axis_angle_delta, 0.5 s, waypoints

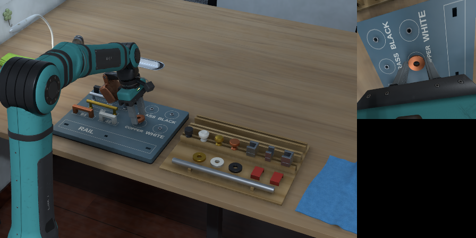R 701 -63 799, -3 -16 -99, -99 17 0, 41. Camera -801 -661 1935, 78 24 -58, 28 -96 -2

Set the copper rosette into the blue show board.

position: 0.0 -0.2 -1.1; gripper: 3.1
